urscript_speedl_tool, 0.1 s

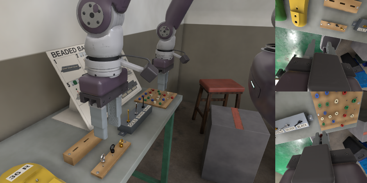R 105 288 712, 0 100 1, 52 -1 86, 11. L -63 230 337, -1 100 0, 46 0 89, 40. Base. Camera 389, 0 40 92, 100 -1 0

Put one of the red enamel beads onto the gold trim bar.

speedl(in_tool([0.042, -0.221, -0.023, 0.01, 0.00, -0.08]), a=5) # right
rq_move(255) # right
speedl(in_tool([0.000, 0.000, 0.000, 0.00, 0.00, 0.00]), a=5) # left
rq_move(147) # left
set_base([0.000, 0.000, 0.00])
